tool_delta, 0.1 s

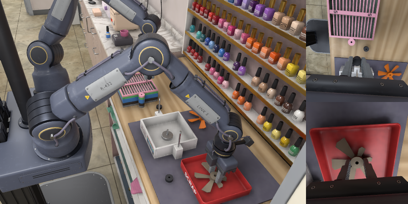R 237 718 533, 0 100 0, 35 0 -94, 33. L 1 574 931, 0 100 0, 95 0 33, 21. Base. Camera 755, 2 61 79, 100 -3 0

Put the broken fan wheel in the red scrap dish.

R500500500500500500513 L500500500500500500479 B500500500
